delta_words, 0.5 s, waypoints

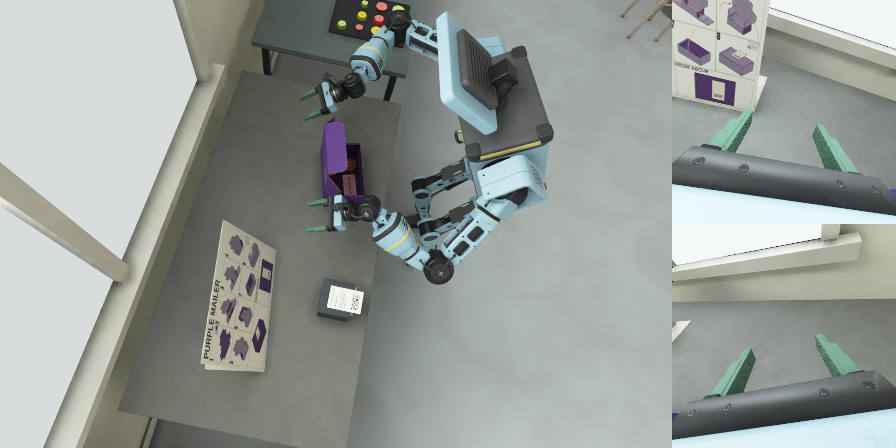R -1 1307 1031, -87 46 -18, -20 1 98, 85. L 36 1308 575, -88 47 2, 2 0 100, 85. Base. Camera 1464, 8 92 39, 100 -9 0

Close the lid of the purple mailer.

R right 6 up 1 near 26 cw 1 L right 2 down 1 away 26 ccw 1 B500500500
